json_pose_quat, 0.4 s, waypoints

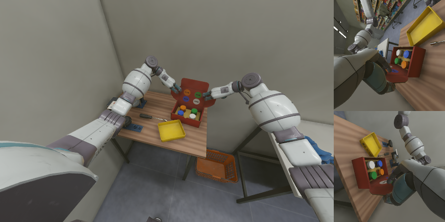R 811 -24 191, 53 32 -79, -49 87 3, 40, tips 21 26 153, 30 85 155, 6 88 155. L 813 236 190, 51 -33 -79, 50 87 -4, 39, tips 21 -28 153, 30 -87 154, 6 -89 155. Base. Head 22 46. Camera 138 30 681, 65 26 -72, 37 -93 0
{"right": {"position": [0.811, -0.024, 0.191], "rotation": [0.311, -0.233, 0.916, 0.097], "gripper": 0.040, "thumb": [0.021, 0.026, 0.153], "index": [0.030, 0.085, 0.155], "middle": [0.006, 0.088, 0.155]}, "left": {"position": [0.813, 0.236, 0.190], "rotation": [0.306, 0.238, 0.916, -0.102], "gripper": 0.039, "thumb": [0.021, -0.028, 0.153], "index": [0.030, -0.087, 0.154], "middle": [0.006, -0.089, 0.155]}, "base": [0.000, 0.000, 0.000], "head": [0.383, 0.799]}

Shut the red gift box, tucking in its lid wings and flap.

{"right": {"position": [0.798, -0.023, 0.190], "rotation": [0.327, -0.094, 0.939, 0.049], "gripper": 0.038, "thumb": [0.021, 0.024, 0.153], "index": [0.030, 0.077, 0.155], "middle": [0.005, 0.088, 0.154]}, "left": {"position": [0.799, 0.235, 0.190], "rotation": [0.317, 0.102, 0.941, -0.054], "thumb": [0.021, -0.025, 0.153], "index": [0.030, -0.080, 0.154], "middle": [0.006, -0.090, 0.155]}}
